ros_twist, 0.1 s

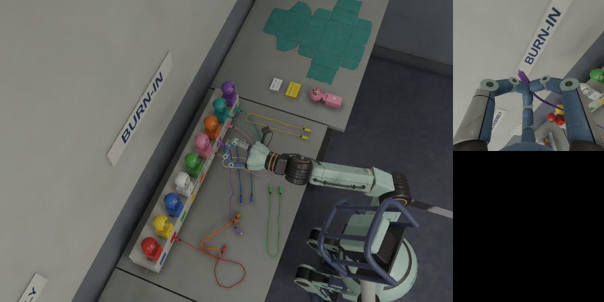R 549 76 576, 100 -1 -9, -8 3 -100, 1, tips 0 -6 130, 9 4 132, -9 4 132. Base. Camera 211 709 1868, 22 -42 -88, -92 -40 -4

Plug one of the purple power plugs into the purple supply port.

twist: {linear: {x: 0.005, y: 0.004, z: 0.233}, angular: {x: -0.26, y: -0.51, z: 0.07}}
gripper: {position: 0.000}
thumb: {thumb_x: 0.000, thumb_y: 0.000, thumb_z: 0.000}
index: {index_x: 0.000, index_y: 0.000, index_z: 0.000}
middle: {middle_x: 0.000, middle_y: 0.000, middle_z: 0.000}
cmd_vel: {linear: {x: 0.000, y: 0.000}, angular: {z: 0.00}}
